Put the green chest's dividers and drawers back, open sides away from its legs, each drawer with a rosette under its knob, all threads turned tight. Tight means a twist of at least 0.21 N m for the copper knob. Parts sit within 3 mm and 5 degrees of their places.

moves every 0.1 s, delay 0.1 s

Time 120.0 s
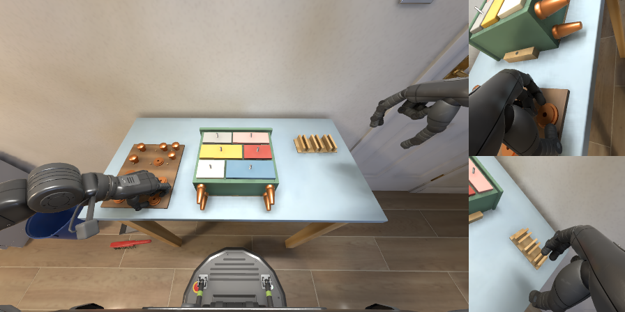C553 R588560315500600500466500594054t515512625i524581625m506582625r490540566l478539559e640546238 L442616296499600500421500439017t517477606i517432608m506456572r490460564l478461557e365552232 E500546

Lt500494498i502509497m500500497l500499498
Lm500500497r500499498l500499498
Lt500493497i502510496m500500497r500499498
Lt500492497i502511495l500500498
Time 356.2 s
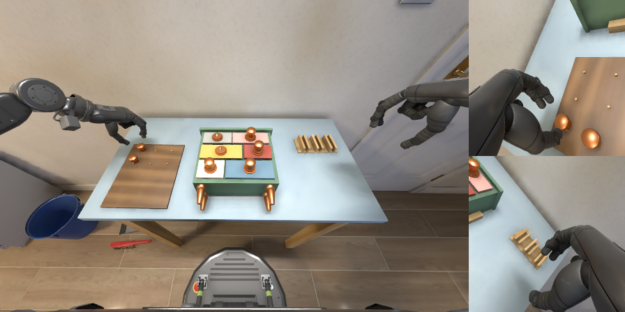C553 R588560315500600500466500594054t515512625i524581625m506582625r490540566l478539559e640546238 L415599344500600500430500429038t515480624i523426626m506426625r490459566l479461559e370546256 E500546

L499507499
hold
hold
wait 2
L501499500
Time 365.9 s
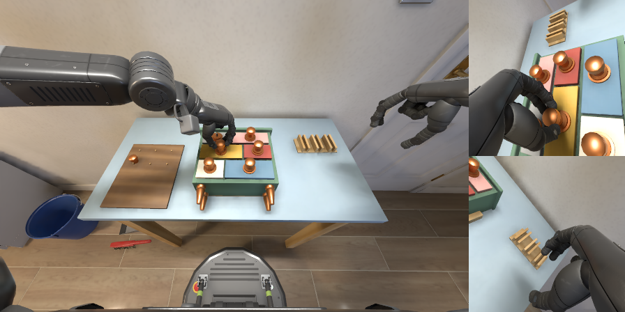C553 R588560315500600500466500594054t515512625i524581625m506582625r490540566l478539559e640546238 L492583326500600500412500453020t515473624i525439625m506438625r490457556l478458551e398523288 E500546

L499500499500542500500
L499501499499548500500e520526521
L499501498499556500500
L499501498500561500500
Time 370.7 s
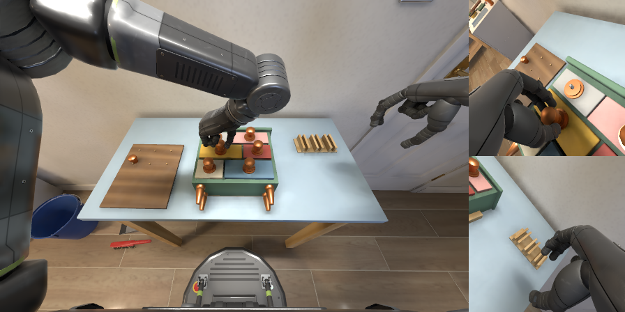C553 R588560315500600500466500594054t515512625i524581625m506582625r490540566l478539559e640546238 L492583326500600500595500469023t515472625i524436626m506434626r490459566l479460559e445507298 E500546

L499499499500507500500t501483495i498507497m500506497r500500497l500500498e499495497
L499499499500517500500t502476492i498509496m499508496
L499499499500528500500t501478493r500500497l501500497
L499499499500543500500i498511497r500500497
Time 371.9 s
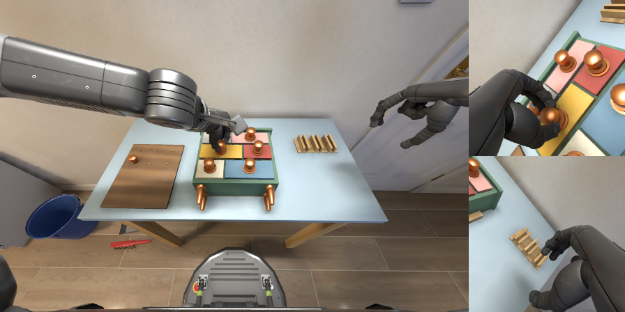C553 R588560315500600500466500594054t515512625i524581625m506582625r490540566l478539559e640546237 L492584325500600500454500411020t515471624i524436626m506435625r490459558l479459553e407513289 E500546

L500499500500539499500r499499499l500499499e480518496
L499499501500537499500
L499499501500537500500e492519504
L499499500500538500500r500499499l500500499
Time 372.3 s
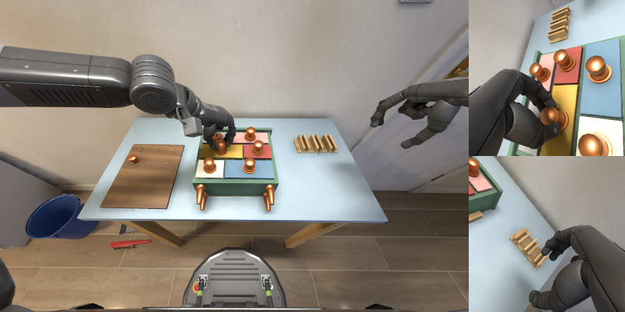C553 R588560315500600500466500594054t515512625i524581625m506582625r490540566l478539559e640546237 L492584326500600500414500449020t515471624i524436626m506435625r490458557l478458552e399520287 E500546

L499499500500541500500
L498500500500543500500
L499499500501549500500e518527521
L499499499501555500500
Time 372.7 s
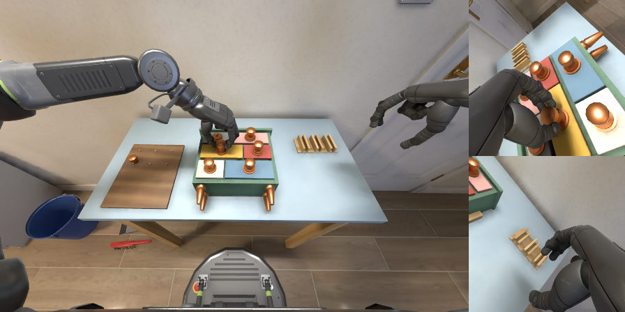C553 R588560315500600500466500594054t515512625i524581625m506582625r490540566l478539559e640546237 L492584326500600500400500504020t516471624i524436626m506435625r490457556l478458551e399532293 E500546

L500499499500560500500e540518527
L499500499500561500500
L499499499500563500500e553506523
L499499499501562501500
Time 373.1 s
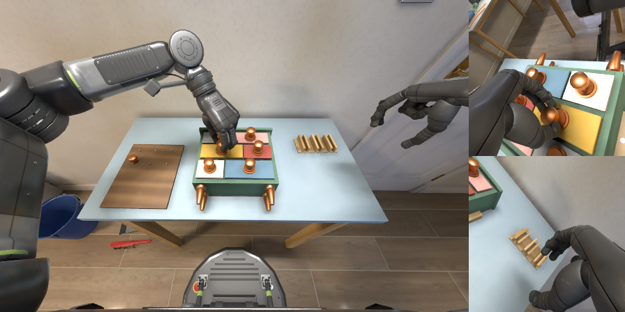C553 R588560315500600500466500594054t515512625i524581625m506582625r490540566l478539559e640546237 L492584326501600500435501576020t516471624i524436626m506435625r490457556l478458551e413540302 E500546

L500499499501542501500
L499499499500519501500
Lt499479493
L499499499
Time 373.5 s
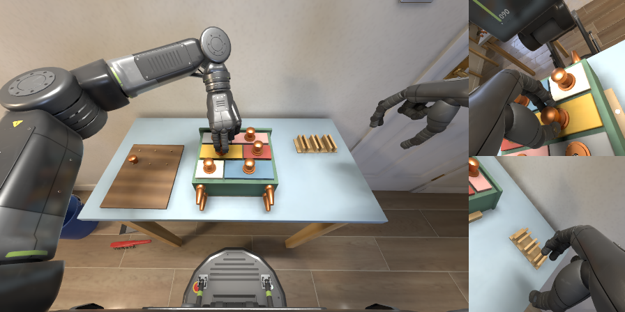C553 R588560315500600500466500594054t515512625i524581625m506582625r490540566l478539559e640546237 L492584326501600499479501598020t516471625i524436626m506435625r490457556l478458551e427541308 E500546

hold
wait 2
L500499499
hold
hold
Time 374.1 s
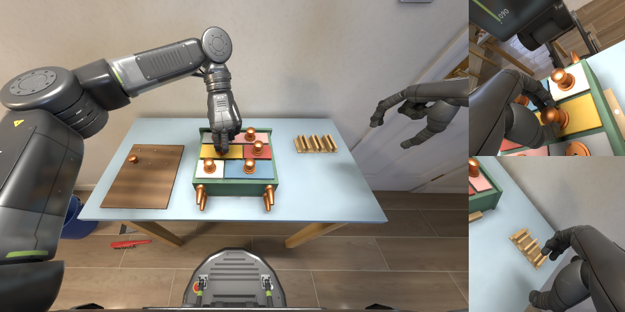C553 R588560315500600500466500594054t515512625i524581625m506582625r490540566l478539559e640546237 L492584326500600500479501598020t515471624i524436626m506435625r490457556l478458551e428541308 E500546

Lt500487497i499506498m500505498
L500499499501499500500t500498500i500501500m500501500
L500499499501496500500t500501500i500499500m500499500
L500499499500490500500t500501500i500499500m500499500e493496498
L499499499500472500500t500502500i500498500m500498500
L499499499500454500500t500502500i500498500m500497500e460496487
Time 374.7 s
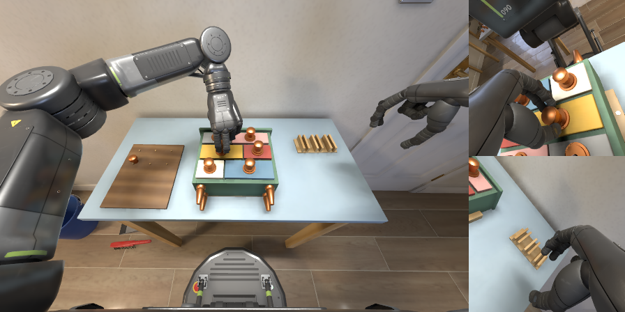C553 R588560315500600500466500594054t515512625i524581625m506582625r490540566l478539559e640546237 L492584326500600500473500596024t516473625i524434626m506434626r490457556l478458551e426540308 E500546

L498498499500444500500t500504500i499496500m500497500
L498498499500441499500t500503500e452491477
L498498499500442499500t500501500r500500503l501501503
L499498498500443499500r500501504e464477473
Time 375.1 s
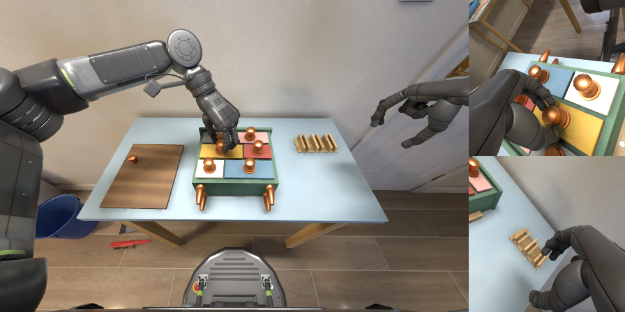C553 R588560314500600500466500594054t515512625i524581625m506582625r490540566l478539559e640546237 L492584326499600500416499554031t516476625i523430626m506431626r490457556l478458551e409538300 E500546

L500499498500447499500i501501500r500503504l501502506e474468473
L499498499501453499500i501501499r500502505
L499498499501457500500t499500499r500501505l500500503e496459480
L499499499500460500500r500500504l500500502
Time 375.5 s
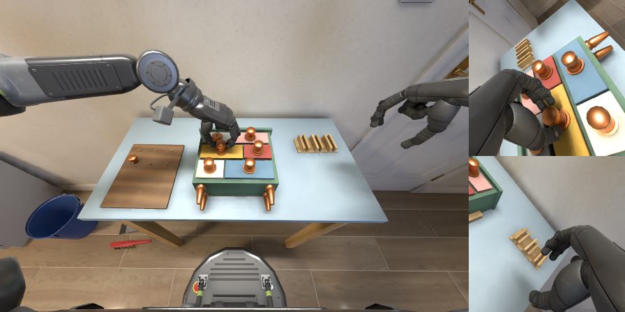C553 R588560315500600500466500594054t515512625i524581625m506582625r490540566l478539559e640546237 L492583326500600500402500483030t516476625i524431626m506431626r490460561l479461556e398526290 E500546

L500499499500462499500l500500502
L499499499500463499500r500500502
L499499499500462500500e515483500
L499499500500460500500e513501510
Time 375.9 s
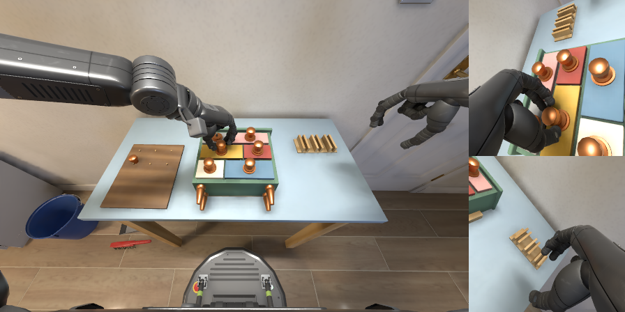C553 R588560315500600500466500594054t515512625i524581625m506582625r490540566l478539559e640546238 L492584326500600500425500434030t515476624i524431625m506431626r490460565l478461559e402511285 E500546

L499499500500457499500
L499499501500451499500
L500498500500445500500
L501499499500441500500
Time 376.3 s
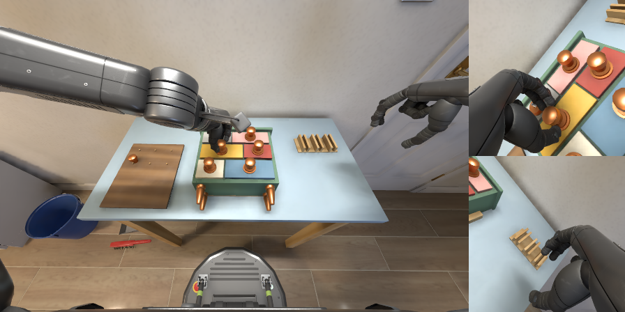C553 R588560314500600500466500594054t515512625i524581625m506582625r490540566l478539559e640546237 L492583325501600500475500403030t515476624i524431625m506431626r490460566l478461559e411508289 E500546

L500499499500442500500e559486511
L499499499499441500500
L498499500499442500500e551497507
L499500499499442500500
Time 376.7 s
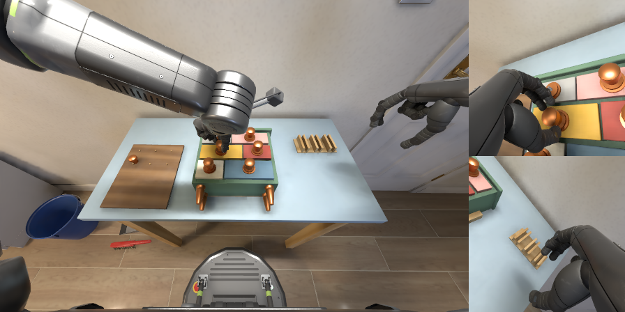C553 R588560315500600500466500594054t515512625i524581625m506582625r490540566l478539559e640546238 L492583326501600501555500416030t515476624i524431625m506431626r490460566l478461559e433504295 E500546

L499500499500448501500e540502503
L500499499500469501500
L499499499500489500500
hold
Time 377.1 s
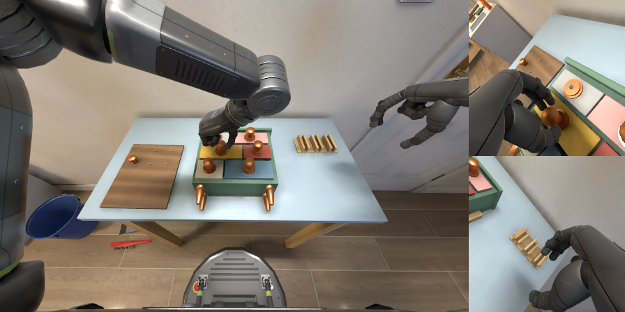C553 R587560315500600500466500594054t515512625i524581625m506582625r490540566l478539559e640546237 L492583326500600501595501469030t515476624i524431625m506431626r490460566l478461559e448504296 E500546

hold
hold
hold
Lt500497500i500503500m500505499
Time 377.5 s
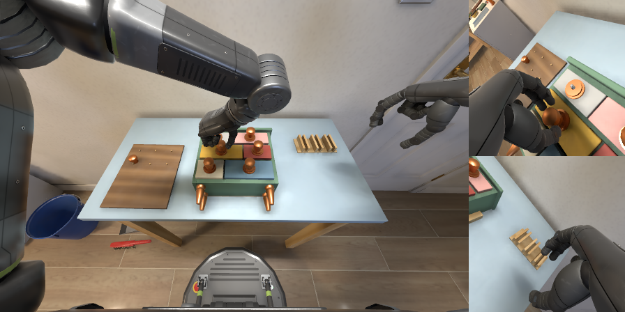C553 R587560315500600500466500594054t515512625i524581625m506582625r490540566l478539559e640546238 L492583326500600500595500470030t515476624i524431625m506431626r490460566l478461559e448504296 E500546

Lt500496500i500504500
Lm500505500
L499499499500501500500t500496500i500504500m500504500
L499499499500504500500t500501500i500504500m500499500
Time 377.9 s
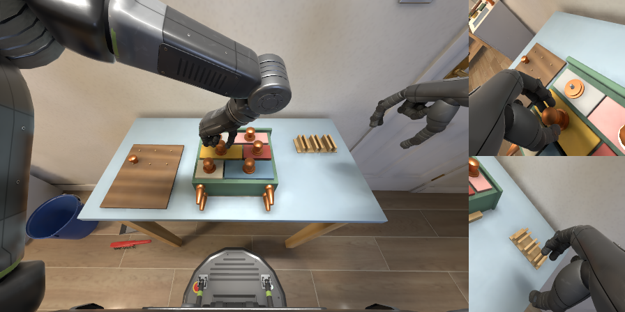C553 R588560315500600500466500594054t515512625i524581625m506582625r490540566l478539559e640546238 L492583326500600500595500469024t515474624i524434625m506435625r490460566l478461559e448504296 E500546

L499499499500508500500i500504500
L499499499500517500500t500495499i499501500m500503499r500500499
L499499499500527500500t501487497i499504498m500507498r500500497l501500498
L499499499500542499500e475493493
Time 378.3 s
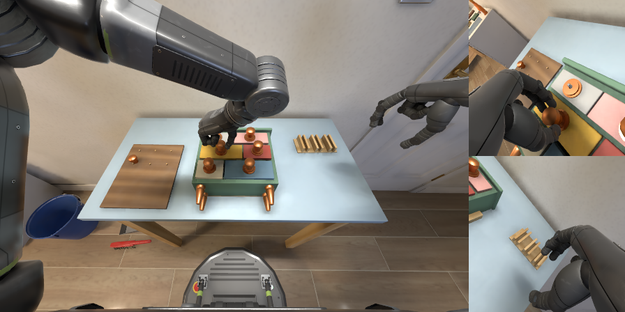C553 R588560315500600500466500594054t515512625i524581625m506582625r490540566l478539559e640546238 L492583326500600500591500458023t515474624i524436626m506435625r490460566l478461559e446504296 E500546

L499499500500554499500t500487497i499506498m500506498r500500497l501499497
L499499499500560500500m500507498r500500497
L499499499500560500500t500485496i499507498m500508497r500500497l500500498e444509492
L499499499500560500500t500483495i499508498m500509497r500500497l500500498
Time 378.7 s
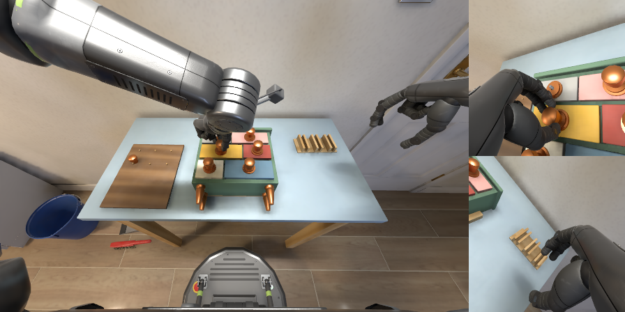C553 R587560315500600500466500594054t515512625i524581625m506582625r490540566l478539559e640546238 L492583326500600500542500409021t516472624i524436625m506436625r490460562l479460556e430502293 E500546

L499499499500560499500t501482494i498509497m500510496r500500497l500500498e441521488
L499499499500554499500l500499498e453518487
L499499500501547499500t500482494m499510496r500499497l500499498e466514488
L500499500500543500500l500499498
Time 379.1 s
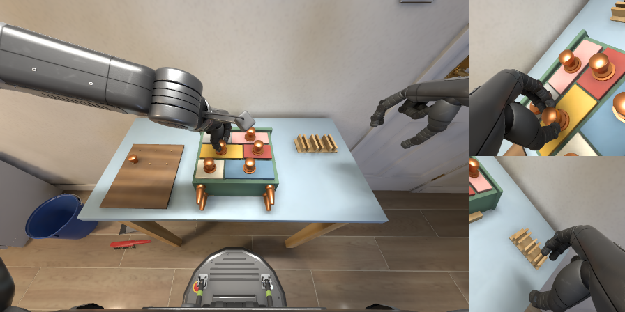C553 R588560315500600500466500594054t515512625i524581625m506582625r490540566l478539559e640546237 L492583325500600500462499408020t516471624i523436625m507436625r490460559l478460553e409509288 E500546

L500499500500540500500
L499499500500538499500e481533505
L499499500500537499500r500498499
L498500500500540500500
